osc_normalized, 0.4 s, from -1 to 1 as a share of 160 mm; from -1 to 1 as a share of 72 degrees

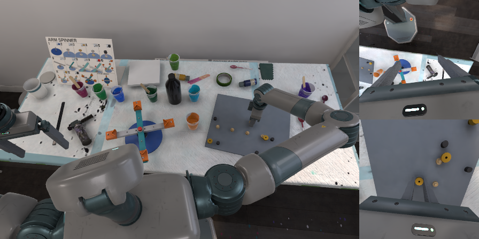R 480 -560 33, 0 0 -100, -85 52 0, 26. L 303 275 485, 0 0 -100, 0 100 0, 128. Base. Camera -55 -139 1098, 51 -3 -86, -18 -98 -7

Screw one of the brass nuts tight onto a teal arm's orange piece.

[0.001, -0.002, 0.096, 0.000, 0.000, 0.000, 0.98, 0.000, 0.000, 0.000, 0.000, 0.000, 0.000, -1.00, 0.000, 0.000, 0.000]
